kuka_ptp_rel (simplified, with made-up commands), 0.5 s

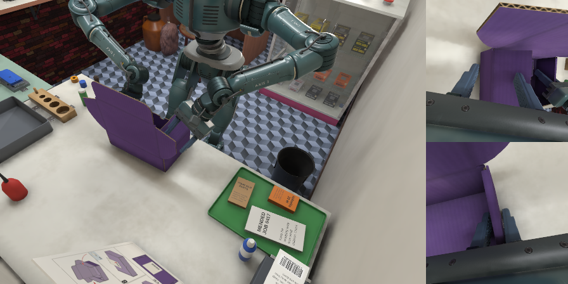R joints 81 20 -108 94 46 -70 91, 534 -62 823, 52 -6 -85, -5 -100 4, 20. L joints 94 53 -108 100 90 -39 40, 546 175 917, 40 -44 -81, -20 -90 39, 60. Torso joints 380. Base. Camera 977 467 1495, -62 -25 -74, -45 89 8

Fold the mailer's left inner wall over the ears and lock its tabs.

R: GRIP(19.7)
L: PTP_REL {A1 -1.02, A2 -1.24, A3 -0.48, A4 -0.03, A5 -2.73, A6 1.57, A7 2.28}
L: GRIP(60.2)
